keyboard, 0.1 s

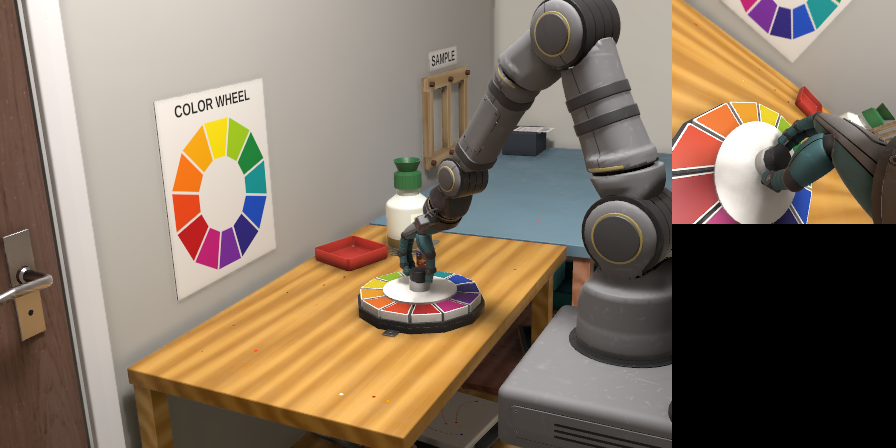R 117 486 1298, 0 100 0, -53 1 85, 41, tips 12 12 104, 18 66 105, 3 66 105. Base. Camera 552, -2 29 96, 100 6 0

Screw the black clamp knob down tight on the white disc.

> q3 x1
